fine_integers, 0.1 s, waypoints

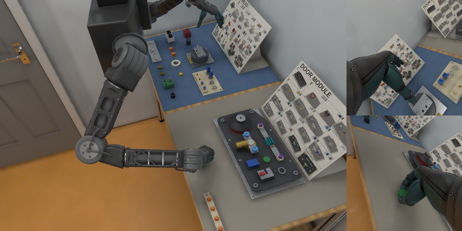R 266 -421 27, 0 0 -100, 64 77 0, 22, tips 15 27 124, 24 63 126, 6 65 126, -10 40 66. L 417 252 254, 0 -1 -100, -98 20 0, 96, tips 15 12 123, 21 -106 124, 4 -106 125, -13 -107 122. Base. Camera 161 -1026 1097, 0 64 -77, 99 -10 -8
26621,-42132,2659,-10710,-29509,52,2214,1484,2685,12434,2409,6313,12561,645,6483,12554,-985,4030,6585,41707,25196,25403,19893,-24301,102,9600,1505,1207,12306,2104,-10571,12421,396,-10625,12528,-1255,-10683,12157,0,0,0

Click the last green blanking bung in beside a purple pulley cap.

27392,-42395,4481,-10823,-29513,48,635,1603,3860,12220,2279,5718,12430,641,6318,12452,-985,4029,6312,41728,25168,25410,20065,-24188,69,9600,1509,1202,12308,2108,-10571,12422,398,-10625,12529,-1252,-10686,12156,44,-7,0
